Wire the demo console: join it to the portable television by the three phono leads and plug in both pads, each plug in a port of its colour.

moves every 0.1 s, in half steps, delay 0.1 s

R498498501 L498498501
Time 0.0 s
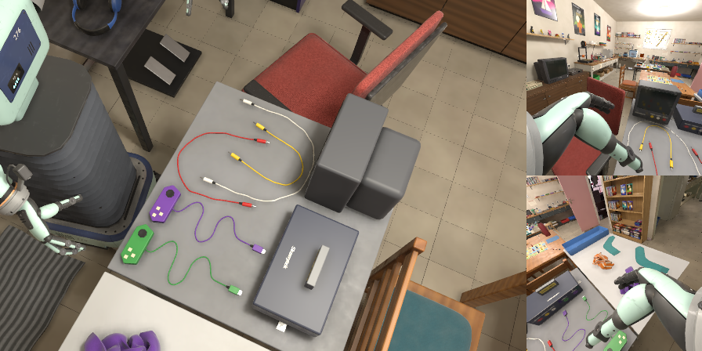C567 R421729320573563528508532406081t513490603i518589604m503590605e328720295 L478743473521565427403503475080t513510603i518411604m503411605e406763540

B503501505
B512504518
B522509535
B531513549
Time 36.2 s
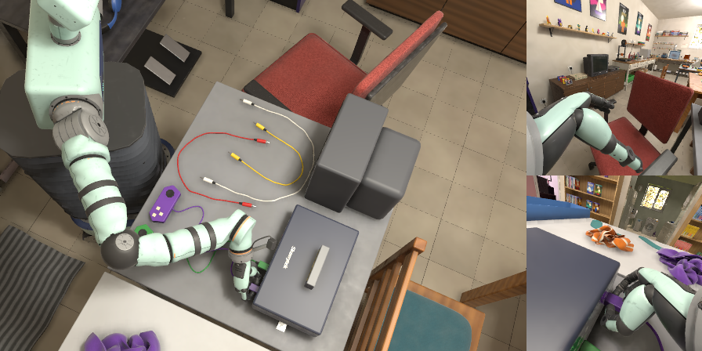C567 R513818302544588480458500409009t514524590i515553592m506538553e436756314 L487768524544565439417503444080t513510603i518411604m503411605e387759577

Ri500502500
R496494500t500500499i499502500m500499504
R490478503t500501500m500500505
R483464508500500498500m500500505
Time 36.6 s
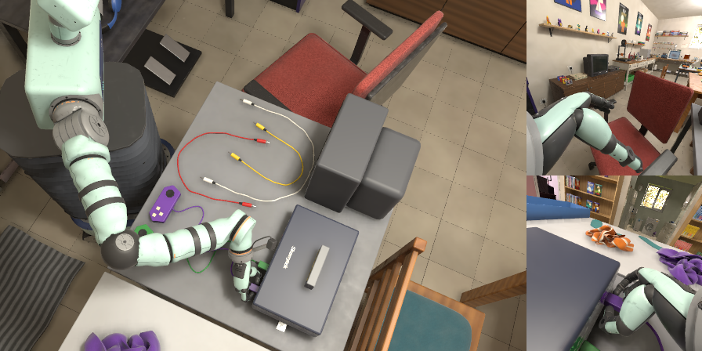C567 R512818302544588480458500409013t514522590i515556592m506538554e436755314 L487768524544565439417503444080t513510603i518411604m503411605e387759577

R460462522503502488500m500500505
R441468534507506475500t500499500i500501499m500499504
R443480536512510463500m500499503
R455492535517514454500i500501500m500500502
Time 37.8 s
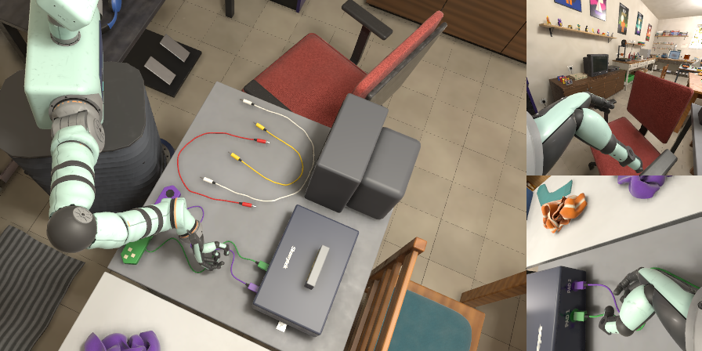C567 R493808321594531488467581452013t514522590i514558592m506537562e419722316 L487768524544565439417503444080t513510603i518411604m503411605e387759577

R486496524564526473500
R486498522566526477500
R486498524569528483500
R489498525569528489500
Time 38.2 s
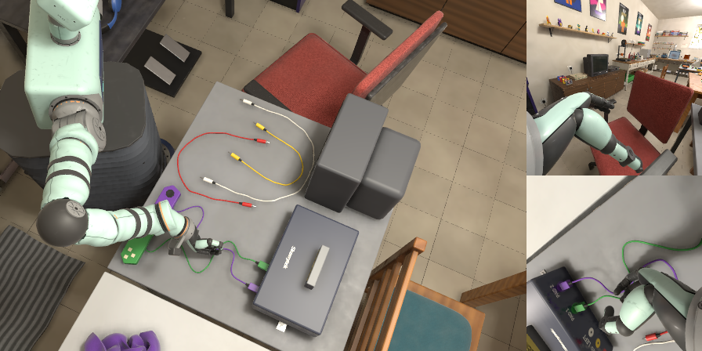C567 R490808327596517480483598502013t514522590i514558592m506537562e416718317 L487768524544565439417503444080t513510603i518411604m503411605e387759577

R489496527570528495500
R491496529568528501500
R493496531569526509500
R495496533570524515500
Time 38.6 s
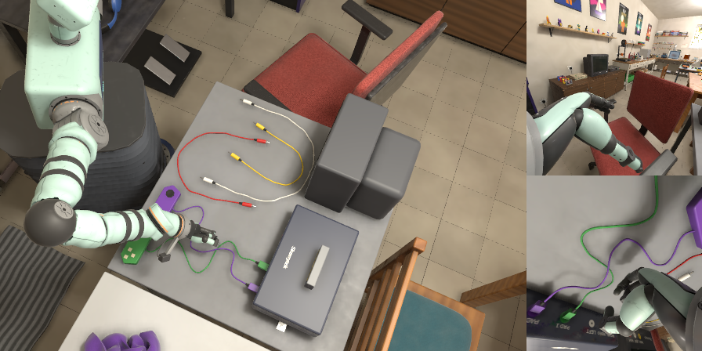C567 R488808333592526470494584554013t514522590i514558592m506537562e411717317 L487768524544565439417503444080t513510603i518411604m503411605e387759577

R500494536567522523500
R502494538565522529500
R506492540564520533500
R512492539561516540500
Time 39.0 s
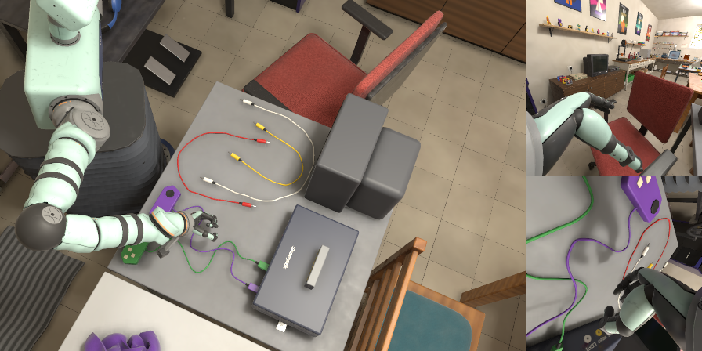C567 R487809341579556475497546589013t514522590i514558592m506537562e407720315 L487768524544565439417503444080t513510603i518411604m503411605e387759577

R516492541557512546500
R519492544556510550500
R521494546552510555500
R521496546546508557500
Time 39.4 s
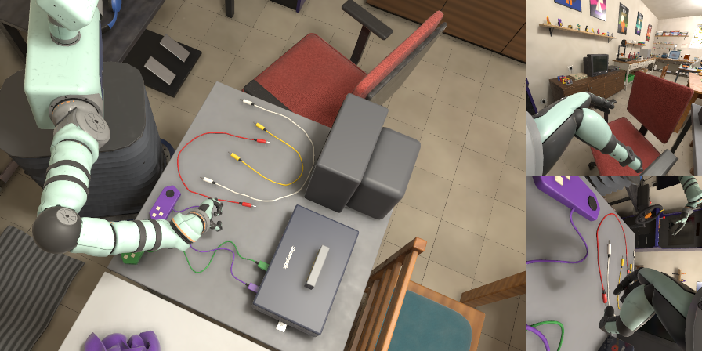C567 R490808351553585499499502600013t514522590i514558592m506537562e415723314 L487768524544565439417503444080t513510603i518411604m503411605e387759577

R521498548539506562500
R522502554533504565500
R516508561523504568500e577576510
R511514565512506571500e579562522
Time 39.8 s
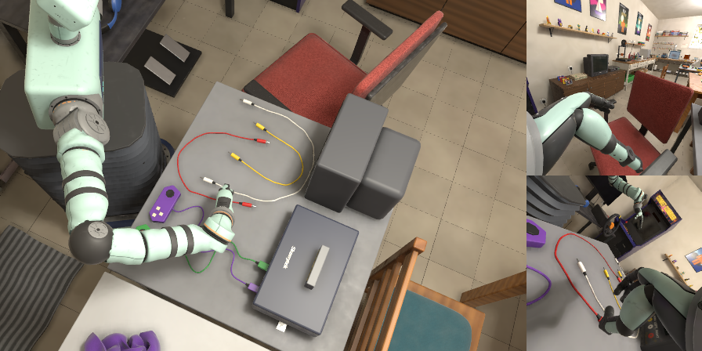C567 R493809362509596526511473596013t514522590i514558592m506537562e428738313 L487768524544565439417503444080t513510603i518411604m503411605e387759577

R497522565495510569500
R484528556485514564500
R480522538486512558500
R484516524491508551500
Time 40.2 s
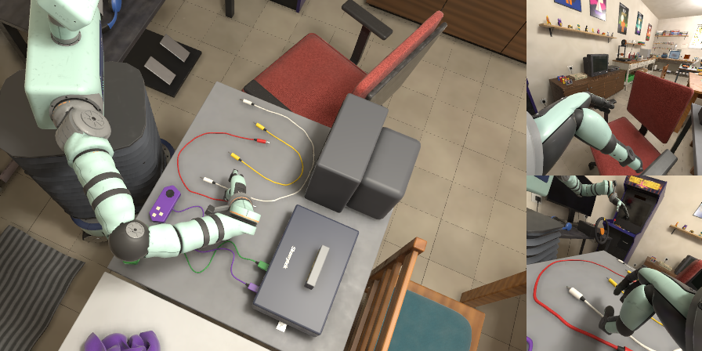C567 R492814376462588527530484594013t514522590i514558592m506537562e443748318 L487768524544565439417503444080t513510603i518411604m503411605e387759577

R488512515496504541500
R491510509499504532500
R494504505500502518500
hold
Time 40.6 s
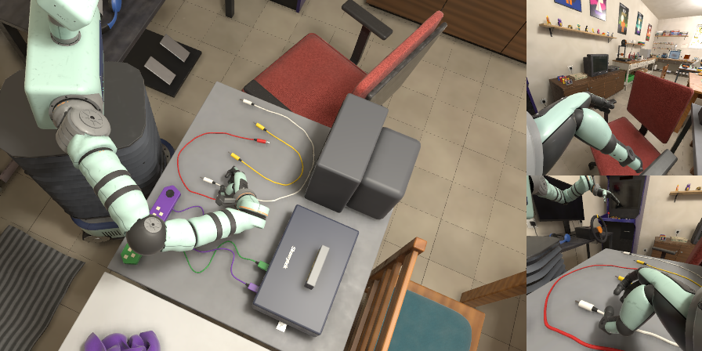C567 R489817380436572526537499593013t514522590i514558592m506537562e450754322 L487768524544565439417503444080t513510603i518411604m503411605e387759577

hold
hold
hold
hold
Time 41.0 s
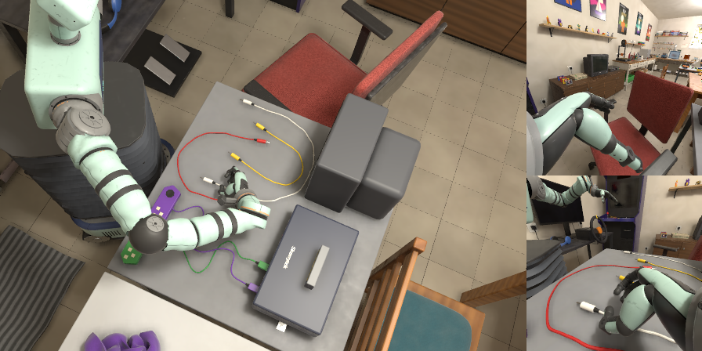C567 R489818380434571526537500593013t514522590i514558592m506537562e451754322 L487768524544565439417503444080t513510603i518411604m503411605e387759577

hold
R490502503497502494500i500499500
R481506506495502486500t501503500i501497499m500500499
R471510509492502479500t501502500i500498500m499500500
R465514512489502475500i500498500
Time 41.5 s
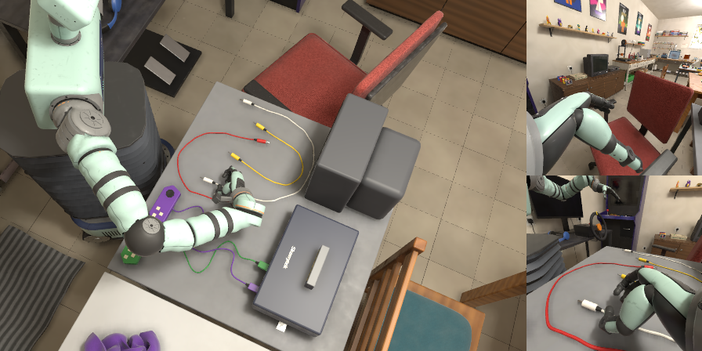C567 R486819381440576524538500593012t514523590i515556591m506537562e449753321 L487768524544565439417503444080t513510603i518411604m503411605e387759577

R463518512489502473500t500503499i500497499m500500498
R467522512492502477500t500499500i500499500m500500501
R479524508495500486500t500501499i500497499m501500500
R490522503t500500501i500500501m500500501
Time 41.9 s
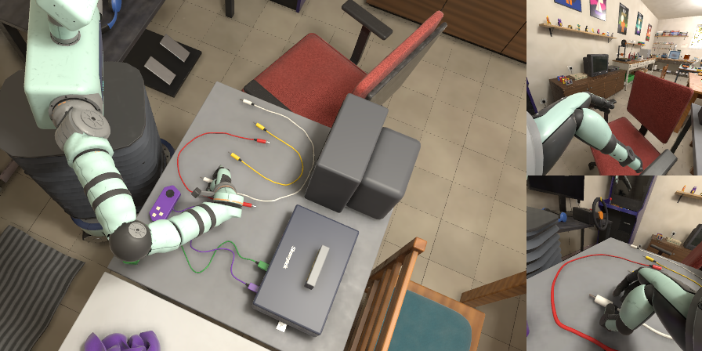C567 R480825383454587519539500592009t514524590i515554591m505537561e442749317 L487768524544565439417503444080t513510603i518411604m503411605e387759577

R496514500t500501500i500498500
Rt500500501i500501501
Ri500501500
Rt500504500i500496500
hold
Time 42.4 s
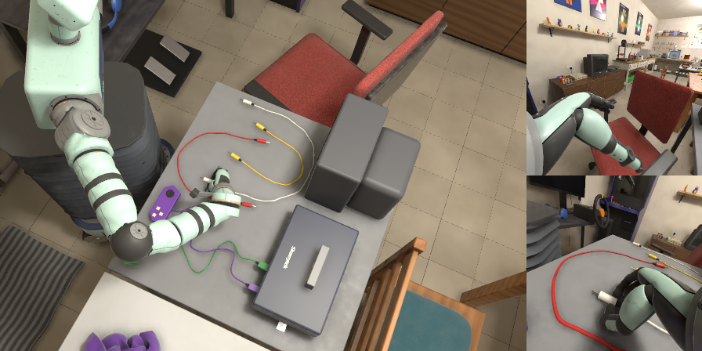C567 R479827383455587518539500592008t515525590i515553591m505537562e442750317 L487768524544565439417503444080t513510603i518411604m503411605e387759577

Rt500504500
Ri501496500
Rt500498500i500499500
Rt500500499i501498499m500500499
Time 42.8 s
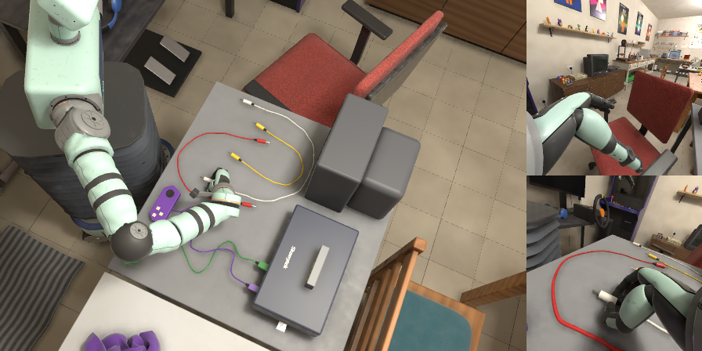C567 R479827383455587518539500592003t515528590i515550592m505537562e442750317 L487768524544565439417503444080t513510603i518411604m503411605e387759577

Rt500501498i500497498m500500497
Rt500504499
Rt500503499i500498499m500500497
Rt500502500i500499500m500500497
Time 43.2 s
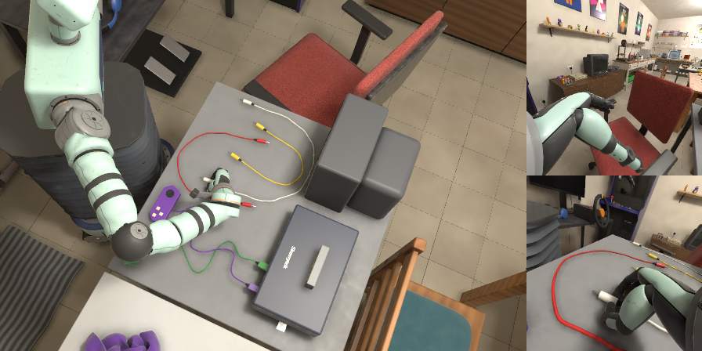C567 R479827383455587518539501592003t515528590i515549591m505537559e442750317 L487768524544565439417503444080t513510603i518411604m503411605e387759577

Rt500501500
R498498500
hold
R498492500
R498482500t500502500i500498500
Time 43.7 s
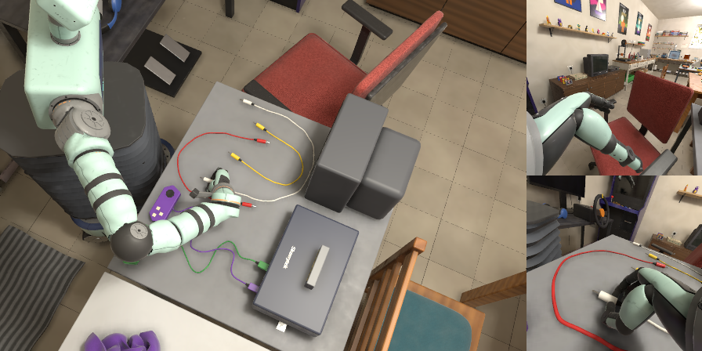C567 R479827383455587518539501592003t515528590i515549591m505537557e442750317 L487768524544565439417503444080t513510603i518411604m503411605e387759577

R496472496500494496500
R493464489499484490500t500503499i500497499
R490464479496474482500
R487474473494462477500t500504498i500496498m500500499
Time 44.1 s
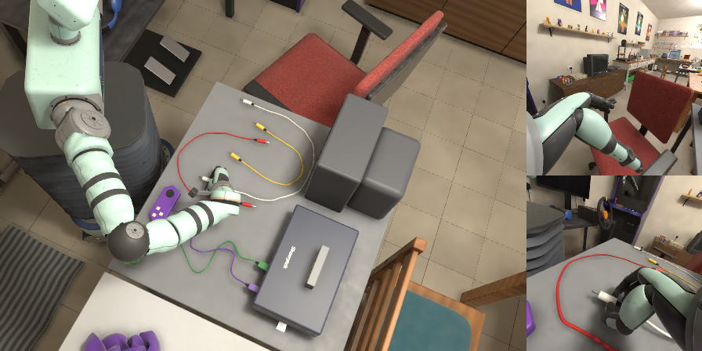C567 R479822382457589515534500594003t515528590i515549592m505537557e441747316 L487768524544565439417503444080t513510603i518411604m503411605e387759577

R488482465493452473500i501496498m500500498
R490484459491446471500t501505498i501495498
R491484457489442471500m500500498
R495484454489440473500t501506498i501494498m500501498
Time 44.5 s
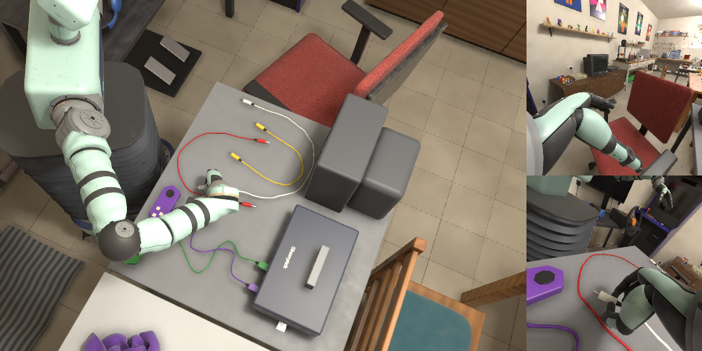C567 R477818374475597498500502600002t515528590i515548591m505537555e438742315 L487768524544565439417503444080t513510603i518411604m503411605e387759577

R499484452489440473500i501495497
R503486453487440475500t500507497i501494497
R505488453486440477500
R511488455486440477500
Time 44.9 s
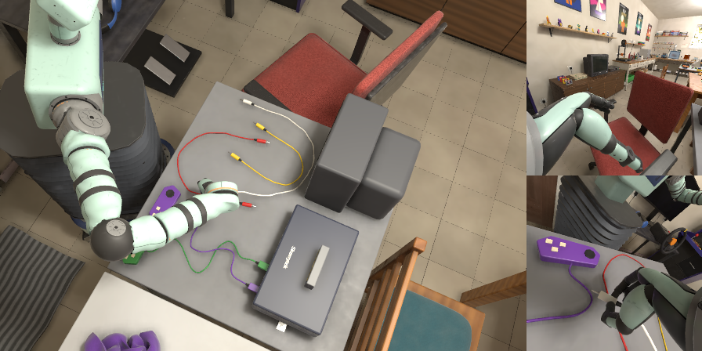C567 R478816363499599484457514589002t515528590i516548591m505538553e435739315 L487768524544565439417503444080t513510603i518411604m503411605e387759577

R515488456486438477500
R520490458484438480500
R524492459482438482500
R528496463482438486500
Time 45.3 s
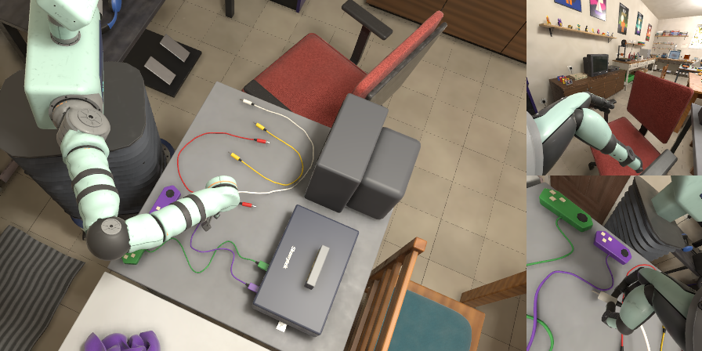C567 R482814353525595479426532559002t514528590i515548591m505538553e434736315 L487768524544565439417503444080t513510603i518411604m503411605e387759577

R533498466481438488500
R537498468479438488500
R541498472479438488500e521502510
R544502475477438490500e523504510
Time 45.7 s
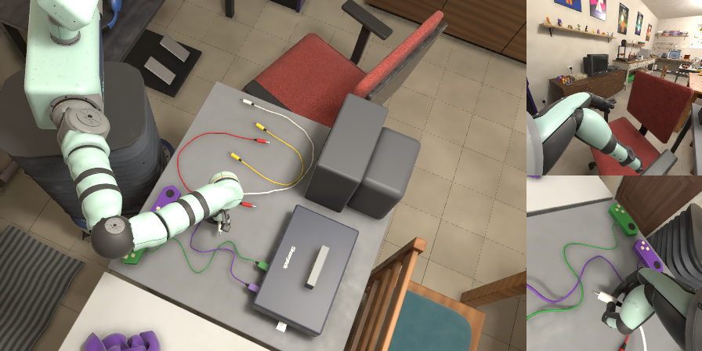C567 R490813345543589483412545514002t514528590i515548591m505538553e436737316 L487768524544565439417503444080t513510603i518411604m503411605e387759577

R544504479475438493500e525506511
R546504483474438497500
R549506487474438499500
R549508491472440499500
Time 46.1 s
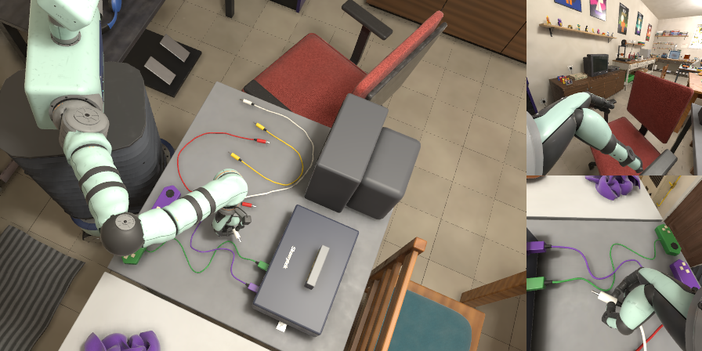C567 R500814341553584491419547465002t514528590i515548591m505538553e441738318 L487768524544565439417503444080t513510603i518411604m503411605e387759577

R546510495472442501500
R544510499472446503500
R544510501474454503500
R548510497478464502500t502506497
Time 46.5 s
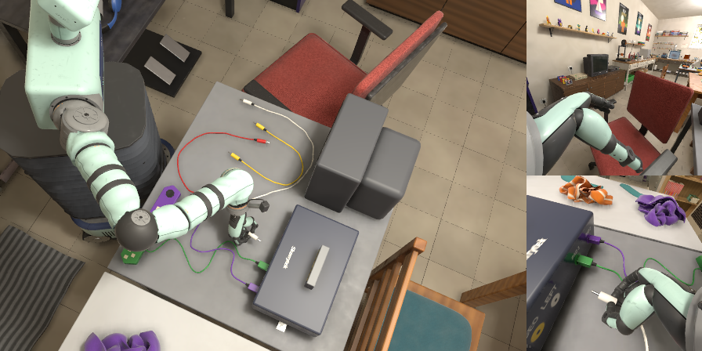C567 R511817339554584498443534425002t514528590i515548591m505538553e448741321 L487768524544565439417503444080t513510603i518411604m503411605e387759577

R538508494486476501500
R516502498
R502498500t501505498i501495498
Rt501503499i501497499
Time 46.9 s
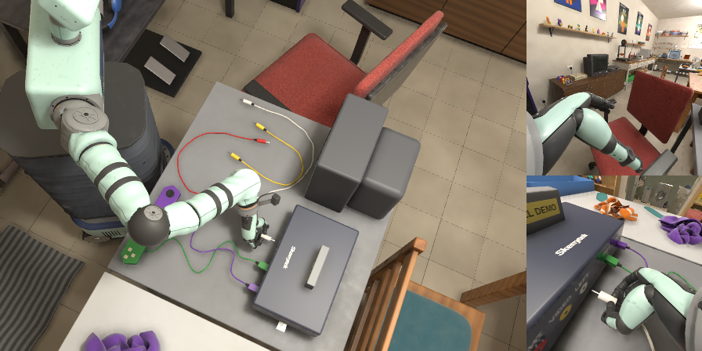C567 R519819339552585498457524413002t515528590i515548591m505538553e452743324 L487768524544565439417503444080t513510603i518411604m503411605e387759577

Rm500500501
Rt500503499m500499502
hold
Ri500497498m500500502
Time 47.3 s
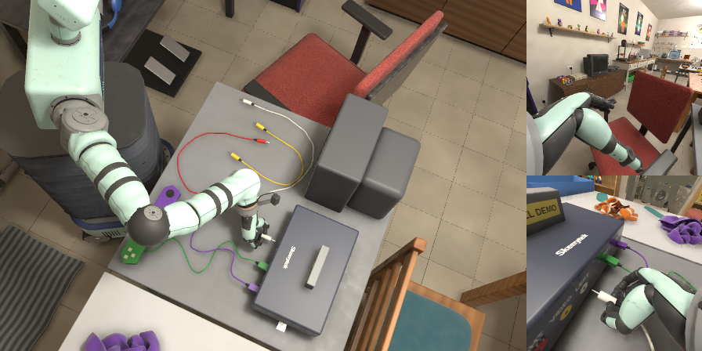C567 R519819339553585498458525413002t516528590i516548592m505538554e452743324 L487768524544565439417503444080t513510603i518411604m503411605e387759577

hold
hold
hold
R506496499
